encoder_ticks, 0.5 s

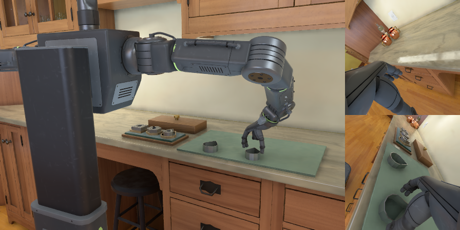R joints 97 97 -128 96 129 -46 -83, 354 -453 49, 0 0 -100, 55 83 0, 67, tips 13 -1 104, 20 79 105, 5 79 105, -8 34 55, -18 33 50. L joints 90 130 -93 132 58 -64 55, 268 540 201, 0 0 -100, -71 -70 0, 81, tips 13 10 103, 18 -89 104, 3 -90 105, -11 -90 102, -24 -88 86. Torso joints 843. Base. Camera -660 -617 403, 88 42 -22, 43 -90 -3
3154,3148,596,3145,3516,1527,1107,67,13,-1,104,20,79,105,5,79,105,-8,34,55,-18,33,50,3071,3521,987,3551,2712,1325,2675,81,13,10,103,18,-89,104,3,-90,105,-11,-90,102,-24,-88,86,843,0,0,2048

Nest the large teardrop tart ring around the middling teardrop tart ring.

3141,3126,568,3125,3557,1557,1065,46,13,14,105,19,68,105,5,69,105,-8,34,55,-17,33,49,3071,3521,987,3551,2711,1325,2676,81,13,10,103,18,-89,104,3,-90,105,-11,-90,102,-24,-88,86,843,0,0,2048
